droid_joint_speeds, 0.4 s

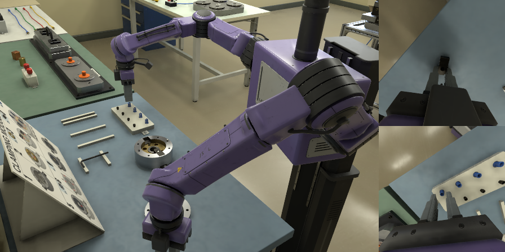R joints 116 69 58 91 -51 -99 49, 513 -429 61, 0 0 -100, 0 100 0, 24. L joints 139 28 11 102 -28 -53 92, 503 301 15, -1 0 -100, 83 -56 0, 19. Torso joints 705. Base. Camera 593 786 680, -22 -82 -53, -97 25 2

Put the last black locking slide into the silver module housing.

[-0.01, 0.00, 0.00, 0.00, 0.00, 0.01, -0.01, 0.75, 0.15, 0.09, 0.31, 0.08, -0.05, -0.39, -0.47, 1.00, 0.002, 0.000, 0.000, 0.000]
